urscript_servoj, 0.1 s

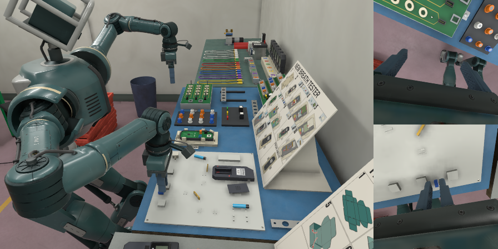R joints 105 72 -105 128 -87 86 -113, 346 -279 39, 0 0 -100, -18 -98 0, 16. L joints -26 117 34 112 114 -86 35, 387 343 146, 0 0 -100, 0 -100 0, 110. Torso joints 270. Base. Camera 404 -881 567, 3 87 -49, 100 -6 -5
servoj([1.8353, 1.2504, -1.8392, 2.2426, -1.5120, 1.5075, -1.9804]) # right
rq_move(218) # right
servoj([-0.4570, 2.0423, 0.5983, 1.9576, 1.9940, -1.4958, 0.6135]) # left
rq_move(0) # left
set_torso([0.270])
set_base([0.000, 0.000, 0.0000])

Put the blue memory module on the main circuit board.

servoj([1.8132, 1.2639, -1.8505, 2.2718, -1.5416, 1.4882, -1.9545]) # right
set_base([0.000, 0.000, -0.0001])
